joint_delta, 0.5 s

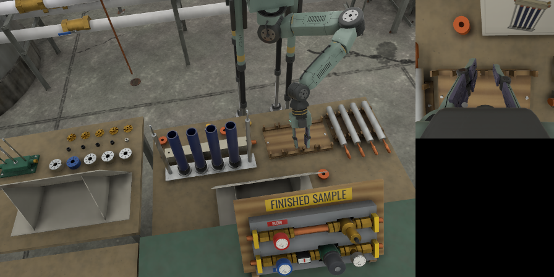R joints -62 107 106 124 -70 -58 -69, 727 33 772, 42 2 -91, -1 -100 -3, 34. Torso joints 618. Base. Camera 1564 -307 2007, -61 -5 -79, 10 99 -13

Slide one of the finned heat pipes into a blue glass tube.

R488467503250244435860500 B500500500
